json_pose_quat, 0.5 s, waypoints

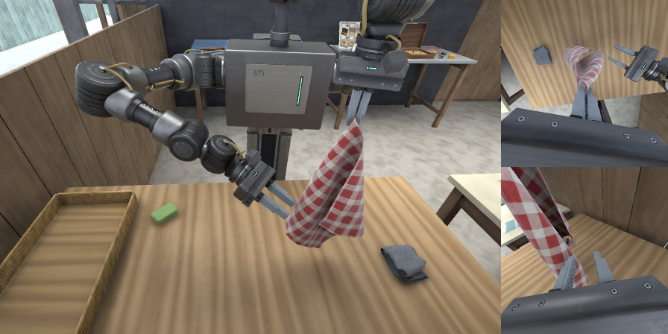R 548 15 245, 39 82 -42, 90 -43 0, 34. L 500 129 457, 0 0 -100, -26 -97 0, 2. Base. Camera 966 -69 683, -79 -1 -61, -4 100 3
{"right": {"position": [0.548, 0.015, 0.245], "rotation": [0.286, -0.714, -0.448, -0.455], "gripper": 0.034}, "left": {"position": [0.500, 0.129, 0.457], "rotation": [0.002, 0.991, -0.131, 0.002], "gripper": 0.002}, "base": [0.000, 0.000, 0.000]}

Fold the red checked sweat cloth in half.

{"left": {"position": [0.500, 0.129, 0.458], "gripper": 0.000}}
